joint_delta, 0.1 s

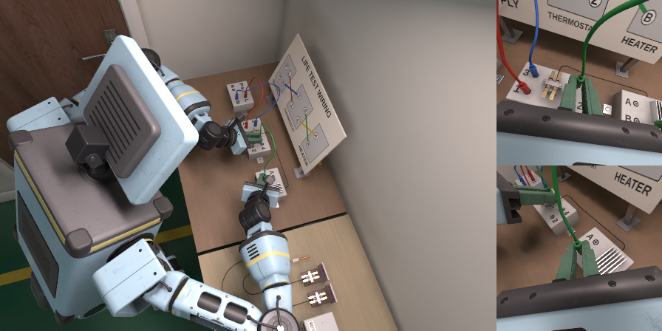R joints 122 65 -106 131 -139 34 52, 516 -168 99, 64 53 -56, 64 -77 0, 11. L joints 118 16 -99 105 -149 71 88, 594 -35 100, 79 -23 -57, -28 -96 -1, 10. Torso joints 391. Base. Camera 152 -481 1169, 30 32 -90, 79 -61 4

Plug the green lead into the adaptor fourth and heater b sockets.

R494477490483466494531489 L497489492470500482494490 B500500500
